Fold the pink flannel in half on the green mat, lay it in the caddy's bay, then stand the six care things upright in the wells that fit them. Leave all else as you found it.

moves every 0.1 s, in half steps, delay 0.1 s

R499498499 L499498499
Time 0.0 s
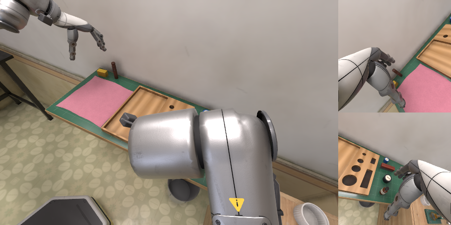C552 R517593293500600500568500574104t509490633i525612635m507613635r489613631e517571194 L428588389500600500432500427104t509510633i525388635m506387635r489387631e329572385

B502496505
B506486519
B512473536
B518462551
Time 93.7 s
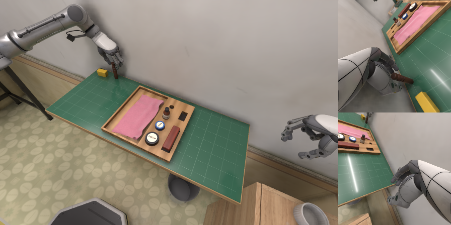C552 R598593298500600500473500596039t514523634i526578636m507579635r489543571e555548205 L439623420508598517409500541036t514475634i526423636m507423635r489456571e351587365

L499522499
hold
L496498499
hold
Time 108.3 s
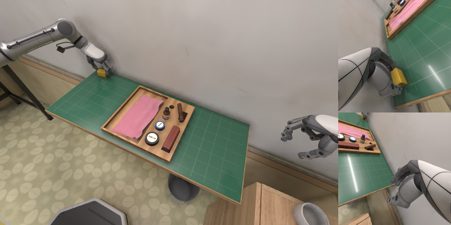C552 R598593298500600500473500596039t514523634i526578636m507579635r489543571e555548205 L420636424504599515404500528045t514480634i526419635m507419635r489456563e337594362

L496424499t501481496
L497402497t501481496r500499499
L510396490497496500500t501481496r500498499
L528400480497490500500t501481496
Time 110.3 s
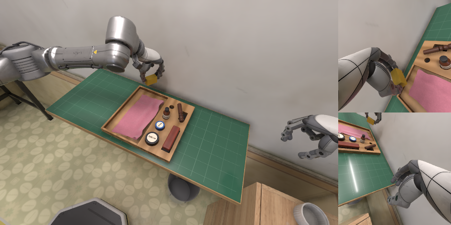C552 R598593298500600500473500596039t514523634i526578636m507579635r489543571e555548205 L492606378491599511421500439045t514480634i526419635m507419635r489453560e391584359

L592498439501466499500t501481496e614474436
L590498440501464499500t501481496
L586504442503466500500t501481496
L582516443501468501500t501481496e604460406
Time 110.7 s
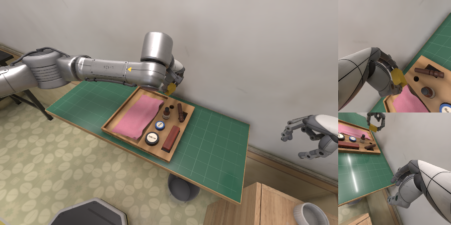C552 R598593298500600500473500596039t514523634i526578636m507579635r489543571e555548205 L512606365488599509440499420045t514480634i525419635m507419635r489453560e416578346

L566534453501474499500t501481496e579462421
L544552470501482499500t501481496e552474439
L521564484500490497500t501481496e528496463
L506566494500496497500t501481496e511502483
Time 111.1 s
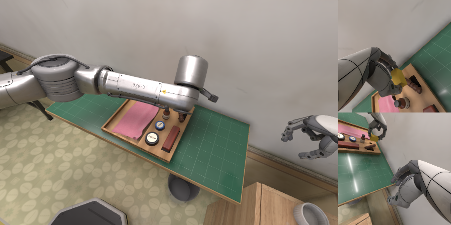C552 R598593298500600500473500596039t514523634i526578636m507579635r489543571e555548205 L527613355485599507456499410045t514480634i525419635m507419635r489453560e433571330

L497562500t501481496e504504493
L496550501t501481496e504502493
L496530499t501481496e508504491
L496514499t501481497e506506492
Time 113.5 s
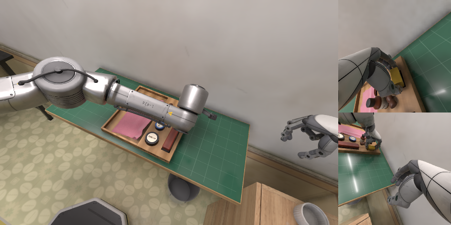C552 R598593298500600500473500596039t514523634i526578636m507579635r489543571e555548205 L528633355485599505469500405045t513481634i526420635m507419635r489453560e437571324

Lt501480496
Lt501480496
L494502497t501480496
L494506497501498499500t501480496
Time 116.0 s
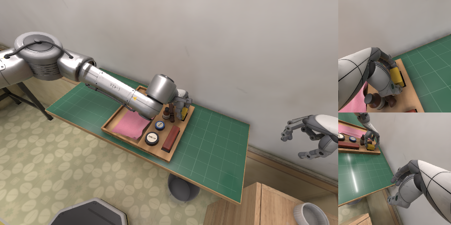C552 R598593298500600500473500596039t514523634i526578636m507579635r489543571e555548205 L526631355525596486463496407045t514480634i526420635m507419635r489453560e415569348

Lt501481496i499509498
Lt501481496
L497498500t501481496
Lt501480496
L496498499t501480496
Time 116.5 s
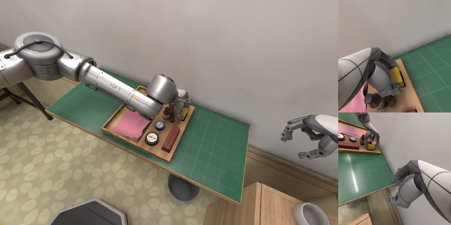C552 R598593298500600500473500596039t514523634i526578636m507579635r489543571e555548205 L526631355524596486463496407045t514480634i526420635m507419635r489453560e415569348

Lt501481496
Lt501481496
Lt501481496
Lt502480496
L496498499503500497500t502480496
L497498497506502494500t502481496
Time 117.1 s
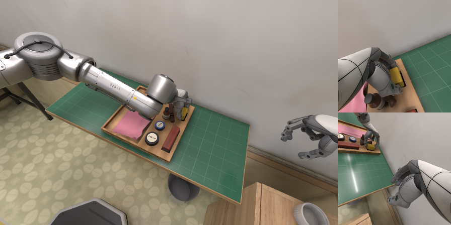C552 R598593298500600500473500596039t514523634i526578636m507579635r489543571e555548205 L526631355525596487463497407045t514480634i526420635m507419635r489453560e415569348

L497500497507502493500t502481496
L497504497507502493500t502481496
L497506497506502494500t502480496
L499508499t502480496
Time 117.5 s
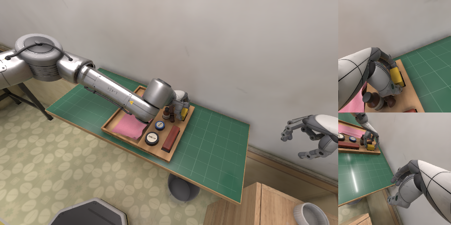C552 R598593298500600500473500596039t514523634i526578636m507579635r489543571e555548205 L526632355529595491462503408045t514480634i526420635m507419635r489453560e413571349

L499510499t502481496
L497508500t502481496
Lt502481496
Lt502481496
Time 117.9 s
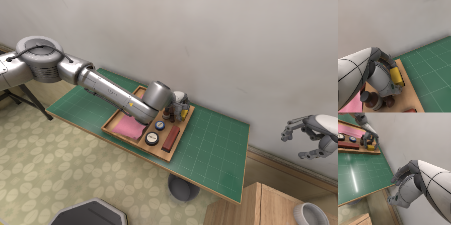C552 R598593298500600500473500596039t514523634i526578636m507579635r489543571e555548205 L527634355530595491461504408045t514480634i526420635m507419635r489453560e413572349

L497498500t502481496
Lt502481497
Lt502480497
Lt502481497m500509499
Lt502481496
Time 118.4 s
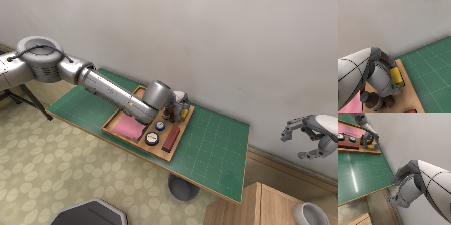C552 R598593298500600500473500596039t514523634i526578636m507579635r489543571e555548205 L527634355529595491461503408045t514480634i526420635m507419635r489453560e413572349

Lt502481496
Lt501490499i499505500m500504499
Lt500499500i499500500m500500499
Lt500501500i500499500m500499500
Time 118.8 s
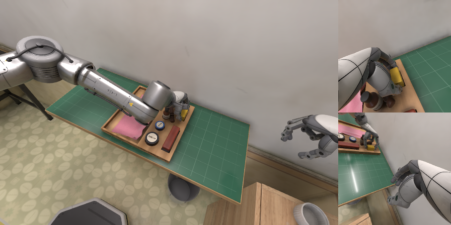C552 R598593298500600500473500596039t514523634i526578636m507579635r489543571e555548205 L527633355529595492461504408045t513480634i526419635m507419636r489453560e413572349

hold
L497498497t500501500i500499500m500499500
Lt500501500i500499500
Lt499505500i500495500m500495500
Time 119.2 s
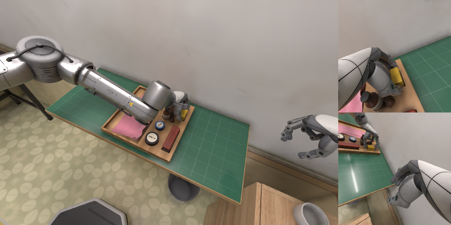C552 R598593298500600500473500596039t514523634i526578636m507579635r489543571e555548205 L527633355529595491461504408049t513482634i526418635m507417635r489453560e413572349

Lt499508500i500493500m500492500r500502505
Lt499509500
Lm500498500r500501506
Lt499505500r500501506
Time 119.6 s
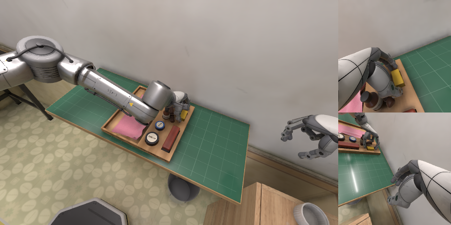C552 R598593298500600500473500596039t514523634i526578636m507579635r489543571e555548205 L527633355529595491461503408061t512488634i526411635m507410635r489455564e413572349

Lr500501505
Lt500502499r500501504
Lt500501499r500501502
Lt500500499
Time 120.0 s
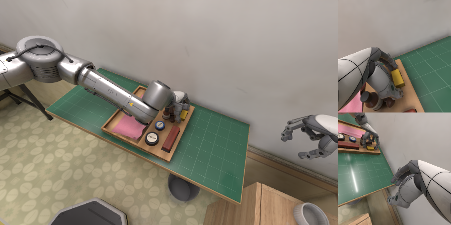C552 R598593298500600500473500596039t514523634i526578636m507579635r489543571e555548205 L527633355529595491461503408065t512491634i526410635m507410635r489456570e413572349

Lt500499500
L497496500t500497501
hold
hold
Lt500499500
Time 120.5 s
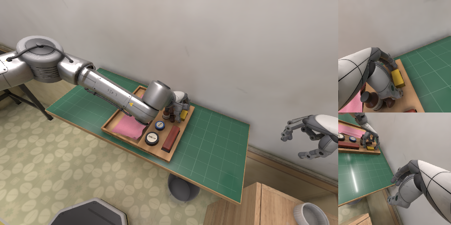C552 R598593298500600500473500596039t514523634i526578636m507579635r489543571e555548205 L527633355529595491461504408063t512489634i526410635m507410635r489457571e413572349

L496494499
L496474499
L497448497
L497424497503502503500
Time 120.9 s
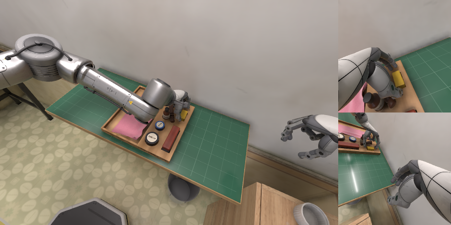C552 R598593298500600500473500596039t514523634i526578636m507579635r489543571e555548205 L527630355530595491461504408062t512488634i526410635m507410635r489457571e413571349

L496414493506506506500e504440499
L493434490510514510500e510442493
L491462489516522516500
L491480486520524517500
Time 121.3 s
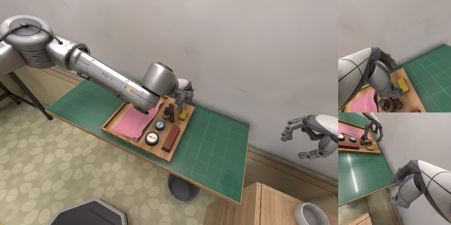C552 R598593298500600500473500596039t514523634i526578636m507579635r489543571e555548205 L526616353524597495455507411062t512488634i526410635m507410635r489457571e413560349

L490486484521524518500
L489494483521526518500
L490494484520526517500
L490498484518524518500
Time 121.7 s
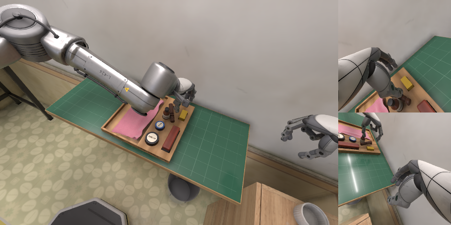C552 R598593298500600500473500596039t514523634i526578636m507579635r489543571e555548205 L524614351511599507437513423062t512488634i526410635m507410635r489457571e414553348

L490498484518524518500
L489500483520524517500
L487498484520526517500e511478489
L489498486520526517500e513476487
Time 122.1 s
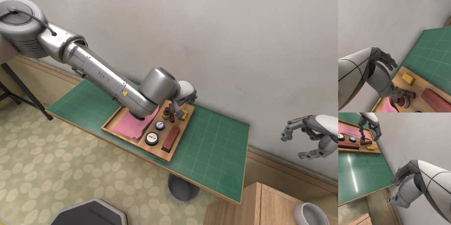C552 R598593298500600500473500596039t514523634i526578636m507579635r489543571e555548205 L522614348500598521423514438062t512488634i526410635m507410635r489457571e416549346

L489500486520524517500
L489500483520524517500
L489500483518524518500
L487500484518524518500
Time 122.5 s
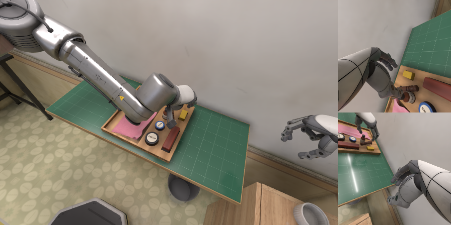C552 R598593298500600500473500596039t514523634i526578636m507579635r489543571e555548205 L519614346493593536411511455062t512488634i526410635m507410635r489457571e417544344

L487500484520524517500
L489500483520526517500
L489500483520524517500
L487500484520524517500
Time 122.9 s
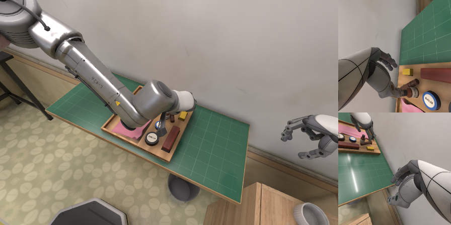C552 R598593298500600500473500596039t514523634i526578636m507579635r489543571e555548205 L517614343490585551403504474062t512488634i526410635m507410635r489457571e419540342

L487500487518522516500e511482483
L490500490513516513500
L491500492510512510500
hold
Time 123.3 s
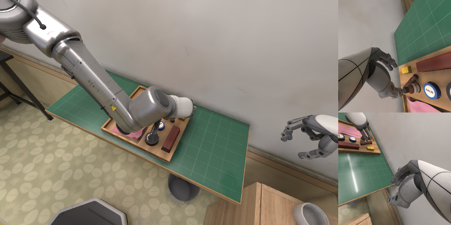C552 R598593298500600500473500596039t514523634i526578636m507579635r489543571e555548205 L516614341489577563401496488062t512488634i526410635m507410635r489457571e420536339

hold
hold
Li499499500m500501500
Lt499505501i497493501m499513495
Lt498513501i495485501m498532479
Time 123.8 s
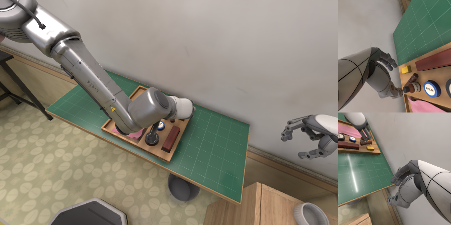C552 R598593298500600500473500596039t514523634i526578636m507579635r489543571e555548205 L515614341489576564401495490062t512488634i525410635m507411635r489457571e420536338

Lt497518499i494482499m499538459
Lt497516498i493486498m501527456
hold
Lm501503489
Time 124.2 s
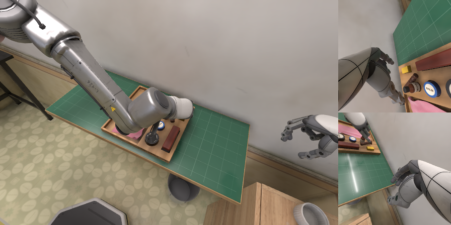C552 R598593298500600500473500596039t514523634i526578636m507579635r489543571e555548205 L515614341489576564401495490071t509508634i518389635m506452590r489457571e420536338

Lm500501494
Lm500500495
L497502497t501495501i500503501
L497510497t501491501i500506501
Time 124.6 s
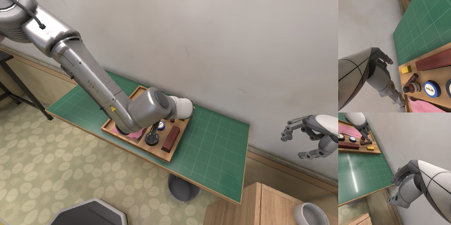C552 R598593298500600500473500596039t514523634i526578636m507579635r489543571e555548205 L515614341489576564401495490073t509510633i516388634m507453581r489457571e420536338

L496516499t502489501i500509501
L497518500t502490500i500510500
L497518500t502491500i500510500
L497518497t502491500i500510500
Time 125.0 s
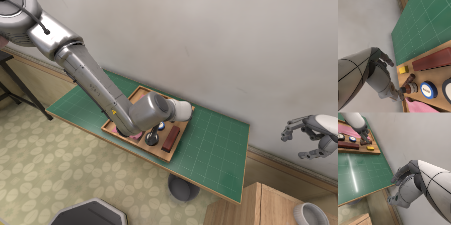C552 R598593298500600500473500596039t514523634i526578636m507579635r489543571e555548205 L515618341489576564401495490054t511497634i516400636m507453580r489457571e421538339

L497518497t502490500i500510500
L497518497t502490500i500511500
L497516500t502491500i500511500
L497516500t502491500i500511500
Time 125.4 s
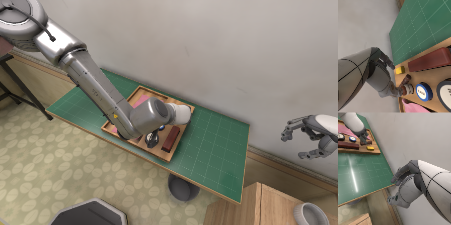C552 R598593298500600500473500596039t514523634i526578636m507579635r489543571e555548205 L515622341489576564401495490036t513485634i516413636m507453580r489457571e422541339

L496518499t501492500i500511500
L496518499t501493500i500506500
L497512500t501493500i500506500e507508496
Lt500498499i500506499
